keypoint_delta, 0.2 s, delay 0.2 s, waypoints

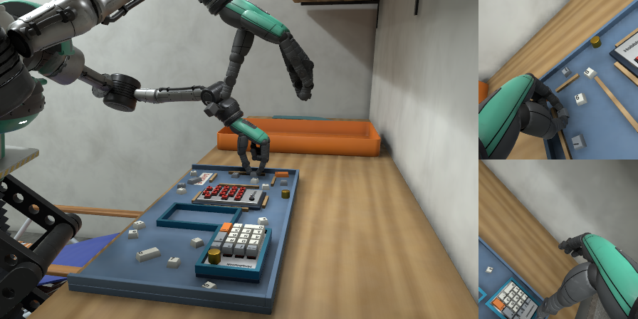R 38 67 638, 0 100 0, 100 0 5, 96, tips 15 -12 123, 21 106 124, 4 106 125, -13 107 122, -28 104 102. L 36 313 1035, 0 100 0, -97 0 23, 1, tips 15 -35 124, 16 -59 125, 6 -44 70, -10 -40 62, -21 -39 56. Base. Camera 347, 0 27 96, 100 1 0

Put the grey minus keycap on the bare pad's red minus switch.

R500500500 L486476435505499499497499501t501485495i502513495m500500497r500500497l500499497 B499500500
